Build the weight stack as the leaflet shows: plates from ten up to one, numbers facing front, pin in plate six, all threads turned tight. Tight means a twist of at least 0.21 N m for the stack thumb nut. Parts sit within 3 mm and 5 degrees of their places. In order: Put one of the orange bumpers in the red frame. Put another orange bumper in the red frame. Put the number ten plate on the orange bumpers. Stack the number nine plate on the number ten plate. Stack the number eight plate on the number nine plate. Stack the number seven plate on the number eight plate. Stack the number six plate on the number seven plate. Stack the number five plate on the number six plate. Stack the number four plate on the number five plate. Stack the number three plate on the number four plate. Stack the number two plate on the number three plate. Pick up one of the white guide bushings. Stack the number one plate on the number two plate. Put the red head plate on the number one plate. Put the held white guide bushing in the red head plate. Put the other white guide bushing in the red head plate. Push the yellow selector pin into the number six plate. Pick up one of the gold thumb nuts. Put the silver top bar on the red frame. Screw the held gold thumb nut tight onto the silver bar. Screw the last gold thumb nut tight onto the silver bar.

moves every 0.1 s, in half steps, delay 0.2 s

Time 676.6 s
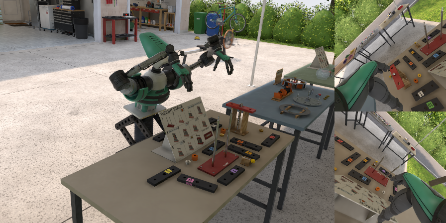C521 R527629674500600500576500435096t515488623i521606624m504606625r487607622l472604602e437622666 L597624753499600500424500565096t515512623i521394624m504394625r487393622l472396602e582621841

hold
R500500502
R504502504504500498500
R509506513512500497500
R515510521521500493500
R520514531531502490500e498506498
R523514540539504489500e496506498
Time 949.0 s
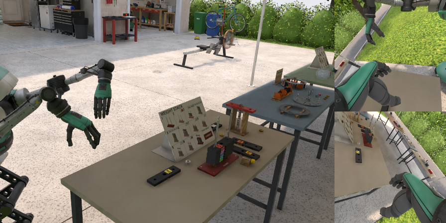C521 R427635501501600500599499512072t515503624i521590626m504590625r487591621l472591608e343633458 L426638582496600500493500600076t515499625i521408626m504408625r487408622l472406608e361625635

B501446532
B501445533
B501443535
B501442535
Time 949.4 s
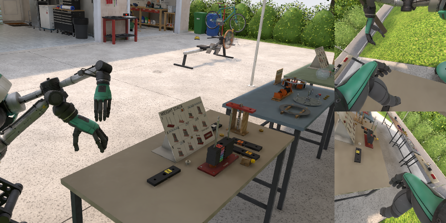C521 R435635494501600500598499520072t515503624i521590626m504590625r487591621l472591608e356633443 L427638574496600499485500599076t515499625i521408626m504408625r487408622l472406608e358625621

B501440536
B502439537
B502437538
B501436538
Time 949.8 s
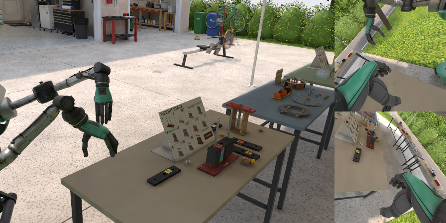C521 R445635486501600500595499530072t515503624i521590626m504590625r487591621l472591608e371633427 L429638564496600499475500597076t515499625i521408626m504408625r487408622l472406608e356625605

B501434539
B502434540
B502433541
B502432541
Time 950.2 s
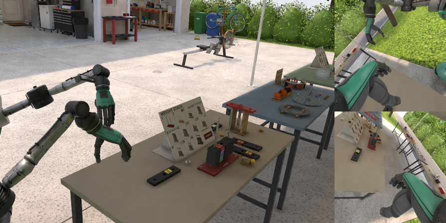C521 R459635477501600500591499542072t515503624i521590626m504590625r487591621l472591608e395633408 L433638553497600499463500593076t515499625i521408626m504408625r487408622l472406608e355625582

B502431541
B502431541
B502431542
B502430542
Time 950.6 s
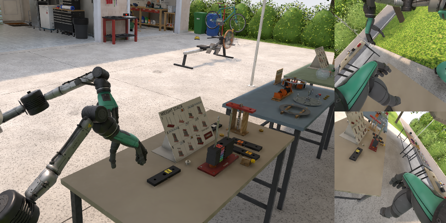C521 R471635472501600500586499551072t515503624i521590626m504590625r487591621l472591608e412633398 L438638545497600498454500589076t515499625i521408626m504408625r487408622l472406608e357625568

B502430542
B501430542
B502430543
B502429543
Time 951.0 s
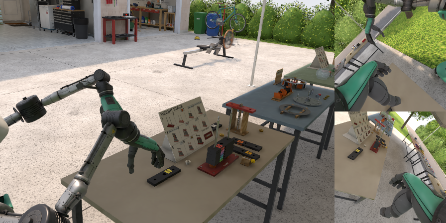C521 R486635467501600500580499560072t515503624i521590626m504590625r487591621l472591608e436633387 L444638536497600498444500583076t515499625i521408626m504408625r487408622l472406608e361625549

B502429542
B502430542
B502431542
B502432541
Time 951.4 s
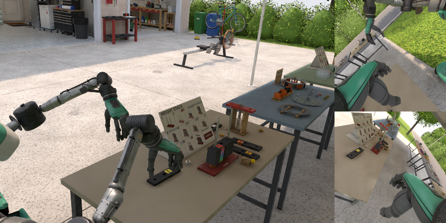C521 R503635463501600500571499571072t515503624i521590626m504590625r487591621l472591608e468633377 L453638526497600498433500574076t515499625i521408626m504408625r487408622l472406608e370625526

B501432541
B502433540
B502433540
B502435539
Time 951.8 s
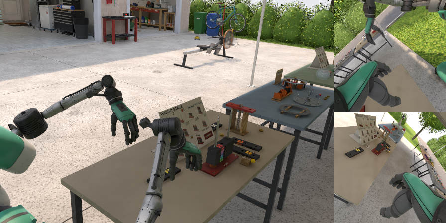C521 R517635462501600500563499578072t515503624i521590626m504590625r487591621l472591608e487633373 L460638519498600497426500567076t515499625i521408626m504408625r487408622l472406608e376625513

B501436539
B501437538
B501438537
B502440536
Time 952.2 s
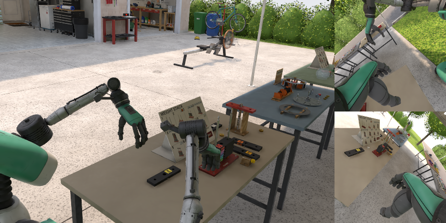C521 R532636463501600501554499584072t515503624i521590626m504590625r487591621l472591608e512633371 L469638513498600497419500558076t515499625i521408626m504408625r487408622l472406608e386625497

B502441535
B501443535
B501445534
B501447532
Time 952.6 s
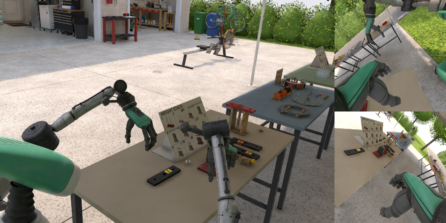C521 R545635465501600501545499589072t515503624i521590626m504590625r487591621l472591608e535633371 L477638508498600497413500550076t515499625i521408626m504408625r487408622l472406608e397625484

B501448531
B500450530
B501452529
B501454527
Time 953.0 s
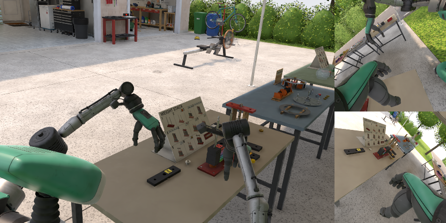C521 R556635468501600501537499593072t515503624i521590626m504590625r487591621l472591608e555633373 L485638505498600497409500541076t515499625i521408626m504408625r487408622l472406608e407625473

B501457526
B500459525
B500461523
B500463522
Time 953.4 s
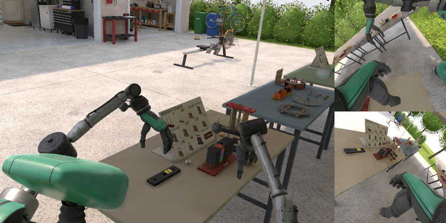C521 R566636471501600501529499596072t515503624i521590626m504590625r487591621l472591608e573633377 L493638502499600497406500534076t515499625i521408626m504408625r487408622l472406608e417625464

B500466520
B500469519
B500472517
B501474516
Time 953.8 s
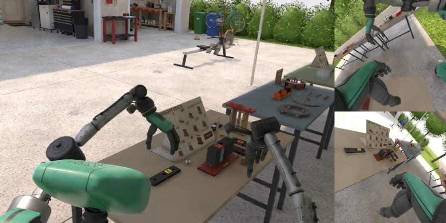C521 R575636474501600501522499597072t515503624i521590626m504590625r487591621l472591608e589633381 L499638500499600496404500528076t515499625i521408626m504408625r487408622l472406608e427625457

B500476514
B500479513
B500482511
B500485509
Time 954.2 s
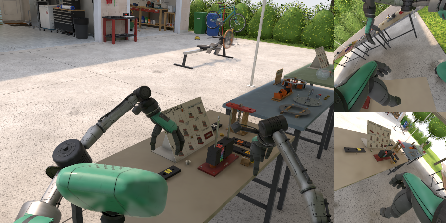C521 R580636477501600501518499598072t515503624i521590626m504590625r487591621l472591608e598633385 L503638500499600496403500523076t515499625i521408626m504408625r487408622l472406608e433625453

B500488507
B500491506
B500493504
hold
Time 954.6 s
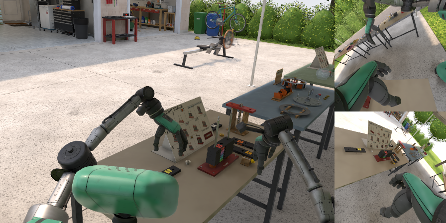C521 R583636479501600501516499599072t515503624i521590626m504590625r487591621l472591608e601633386 L505638499499600496402500521076t515499625i521408626m504408625r487408622l472406608e436625451

B500498501
hold
hold
hold
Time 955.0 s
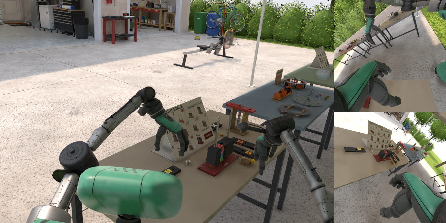C521 R584636479500600501515499599072t515503624i521590626m504590625r487591621l472591608e603633387 L506638499499600496402500520076t515499625i521408626m504408625r487408622l472406608e437625451

hold
hold
B501498501
B502495502
B504491504
